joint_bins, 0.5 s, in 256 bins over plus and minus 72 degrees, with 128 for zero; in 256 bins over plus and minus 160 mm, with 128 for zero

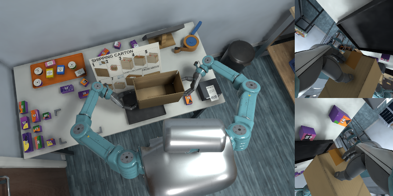R joints 66 43 -81 72 145 -88 138, 422 -120 975, -1 100 0, -87 -1 -50, 51, tips 15 14 125, 21 80 125, 4 81 125. L joints 64 47 -79 72 145 -91 136, 420 156 976, 2 -100 0, 87 1 50, 53, tips 15 -13 125, 21 -80 125, 4 -81 125. Torso joints 349. Base. Camera 23 160 2226, 29 -6 -96, -23 -97 -1

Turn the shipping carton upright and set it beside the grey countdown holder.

128 128 128 128 128 128 128 140 128 128 127 127 129 128 128 128 128 128 128 128 128 128 128 128 146 128 128 128 128 128 128 128 128 128 128 127 140 128
